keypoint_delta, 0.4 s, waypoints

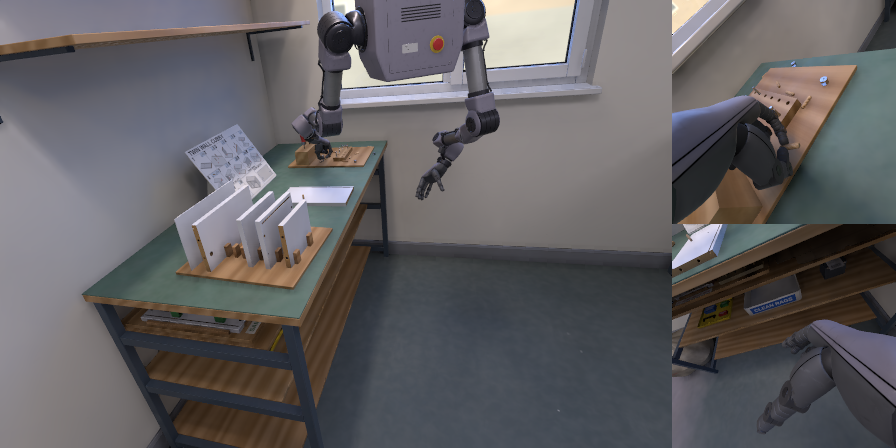R 338 680 1486, -16 63 -76, -76 41 51, 96, tips 15 -12 123, 26 105 124, 5 106 125, -16 106 122, -40 102 103. L -121 577 1779, 0 100 0, -69 0 -73, 0, tips 15 -39 107, 22 -55 109, 5 -45 63, -12 -43 56, -28 -40 51. Base. Camera 1417, -5 47 88, 99 11 0

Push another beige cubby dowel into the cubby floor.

R500500500t500500500i500500500m500500500r500500500 L523499428448477594449472592t502493497i499508495m500500500r500500500l500500500 B500500500
